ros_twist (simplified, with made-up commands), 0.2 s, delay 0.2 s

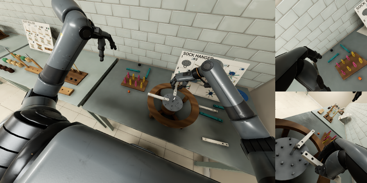R 567 -84 956, 1 3 -100, -1 100 3, 11, tips 17 33 124, 25 61 124, 6 61 125, -13 42 56. L 499 338 1158, 1 0 -100, -100 1 -1, 96, tips 17 13 122, 29 -106 123, 6 -107 125, -13 -40 67. Base. Camera 118 25 1446, 55 20 -81, 35 -94 0

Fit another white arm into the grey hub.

right_twist: {linear: {x: -0.001, y: -0.001, z: -0.038}, angular: {x: 0.03, y: -0.02, z: 0.00}}
right_gripper: {position: 0.000}
right_thumb: {thumb_x: 0.004, thumb_y: 0.005, thumb_z: 0.003}
right_index: {index_x: 0.000, index_y: 0.000, index_z: 0.000}
right_middle: {middle_x: 0.000, middle_y: 0.000, middle_z: 0.000}
right_ring: {ring_x: -0.001, ring_y: 0.005, ring_z: 0.000}
left_twist: {linear: {x: 0.000, y: 0.000, z: 0.000}, angular: {x: 0.00, y: 0.00, z: 0.00}}
left_gripper: {position: 0.096}
left_thumb: {thumb_x: 0.000, thumb_y: 0.000, thumb_z: 0.000}
left_index: {index_x: 0.000, index_y: 0.000, index_z: 0.000}
left_middle: {middle_x: 0.000, middle_y: 0.000, middle_z: 0.000}
left_ring: {ring_x: 0.000, ring_y: 0.000, ring_z: 0.000}
cmd_vel: {linear: {x: 0.000, y: 0.000}, angular: {z: 0.00}}
